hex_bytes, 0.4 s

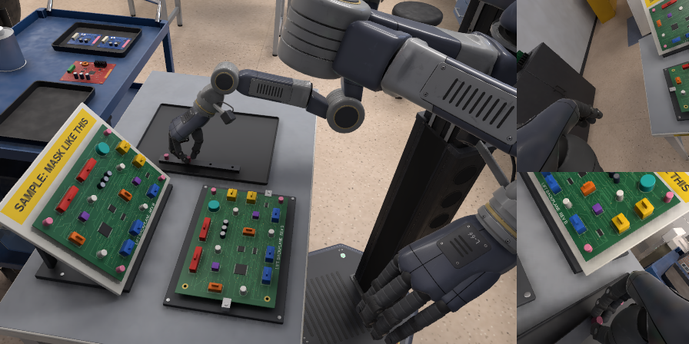R -159 716 776, 0 100 1, -93 0 -37, 5, tips 15 35 124, 24 55 125, 6 55 125, -9 41 61, -21 39 56. L 200 443 237, 0 100 0, 94 0 33, 96, tips 15 12 123, 21 -106 124, 4 -106 125, -13 -107 122, -28 -104 102. Base. Camera 751, 3 70 71, 100 -4 0

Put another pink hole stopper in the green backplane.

80D8006FC800800800FFF800800800800800800800800800800800800800800800800800800800800800000800800800800800800800800800800800800800800800800800800
